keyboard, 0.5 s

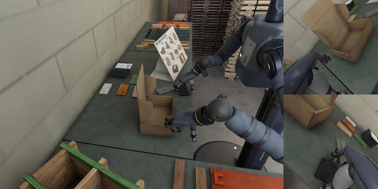R 247 689 1001, 0 100 0, -100 0 3, 71, tips 15 4 125, 23 91 125, 6 90 125, -10 40 66, -21 38 59. L 137 566 535, -8 99 6, 79 10 -61, 96, tips 15 12 123, 24 -106 124, 7 -106 125, -10 -40 66, -21 -39 59. Base. Camera 1528, -2 58 82, 100 4 0

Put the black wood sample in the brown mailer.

R> f10 x15 thumb 0 5 0 index 0 -5 0 middle 0 -6 1
